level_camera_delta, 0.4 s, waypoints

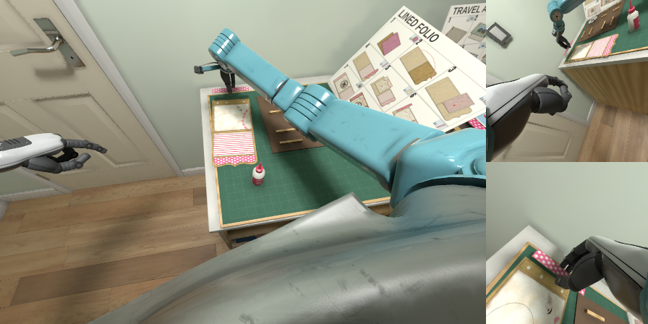R -49 458 589, 6 100 -1, -1 1 100, 18, tips 15 28 125, 21 60 125, 4 61 125. L -380 374 197, 2 100 4, -43 4 -90, 0, tips 32 -78 94, 29 -110 121, 5 -40 64. Base. Camera 531, 0 87 50, 100 0 0

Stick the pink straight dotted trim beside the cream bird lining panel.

R500507500500500500497t499503500i500499500m500500500 L499500500t500500500i500500500m500500500
